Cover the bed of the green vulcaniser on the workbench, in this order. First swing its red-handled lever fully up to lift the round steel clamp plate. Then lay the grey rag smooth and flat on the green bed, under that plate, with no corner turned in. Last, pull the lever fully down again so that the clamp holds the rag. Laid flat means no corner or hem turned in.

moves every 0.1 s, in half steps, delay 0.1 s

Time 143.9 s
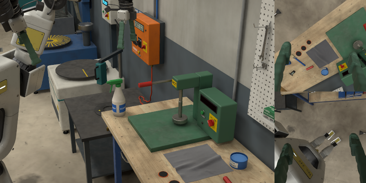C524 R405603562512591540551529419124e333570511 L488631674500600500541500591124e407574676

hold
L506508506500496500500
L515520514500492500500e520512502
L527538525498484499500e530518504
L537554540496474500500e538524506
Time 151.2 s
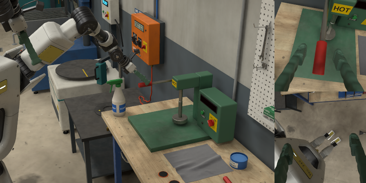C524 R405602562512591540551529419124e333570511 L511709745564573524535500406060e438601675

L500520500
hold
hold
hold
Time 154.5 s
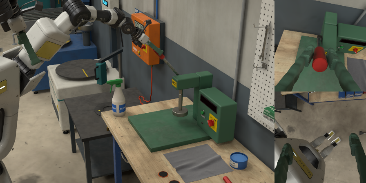C524 R404602562512591540551529419124e333570511 L533666753570567526535500406027e430592678

L587456530502500492500
L590466532502500492500
L593474532502502492500e524558573
Re500500500 L588484529502502492500e523566572
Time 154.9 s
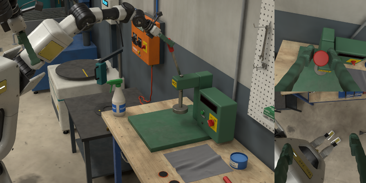C524 R404602562512591540551529419124e334570510 L552655760572564527535500406027e435603693

L578492525502500492500e524574565
L565498520e521578559
L551502516501502494529e520584553
L533504510
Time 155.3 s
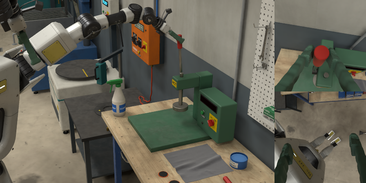C524 R404603562512591540551529419124e333570511 L563653764573562528535500406027e438615703

hold
L505498503499500497500
L497496501
hold
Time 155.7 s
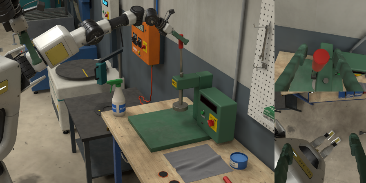C524 R405603563512591540551529419124e334570510 L567654765574561528535500406056e440624709

hold
hold
hold
hold
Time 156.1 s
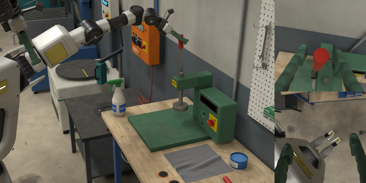C524 R405603562512591540551529419124e334570510 L567654765575560528535500406056e440624708

hold
hold
hold
L500500500500500500462
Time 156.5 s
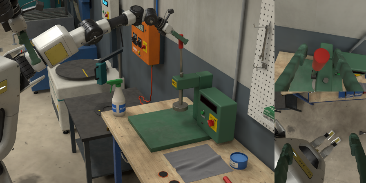C524 R405602562512591540551529419124e334570510 L566654765575560528535500406056e440624708

hold
hold
hold
hold
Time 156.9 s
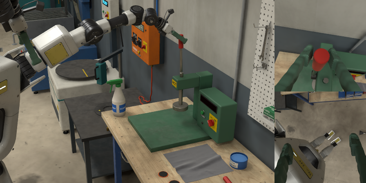C524 R405603562512591540551529419124e334570510 L566654765575560528535500406025e440623708

hold
L502500501
L510500503502500497494
L517500503503500495500
